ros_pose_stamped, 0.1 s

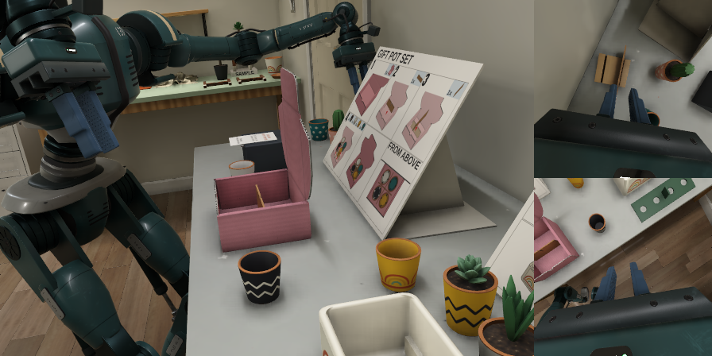R 426 -312 238, 39 -3 -92, 25 -96 13, 26. L 495 544 140, 27 -23 -94, -63 -78 1, 22. Base. Camera 847 -662 363, -46 82 -35, 88 46 -10
right_pose: {position: {x: 0.4257, y: -0.3117, z: 0.2382}, orientation: {x: 0.971, y: 0.135, z: 0.195, w: 0.042}}
right_gripper: {position: 0.0256}
left_pose: {position: {x: 0.4953, y: 0.5444, z: 0.1398}, orientation: {x: 0.927, y: -0.329, z: 0.166, w: 0.063}}
left_gripper: {position: 0.0219}
base: {forward: 0.0000, left: 0.0000, turn_left: 0.000}

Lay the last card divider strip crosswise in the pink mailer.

right_pose: {position: {x: 0.4256, y: -0.3119, z: 0.2381}, orientation: {x: 0.971, y: 0.135, z: 0.195, w: 0.042}}
left_pose: {position: {x: 0.4971, y: 0.5472, z: 0.1314}, orientation: {x: 0.928, y: -0.328, z: 0.165, w: 0.058}}
base: {forward: 0.0000, left: -0.0002, turn_left: 0.000}
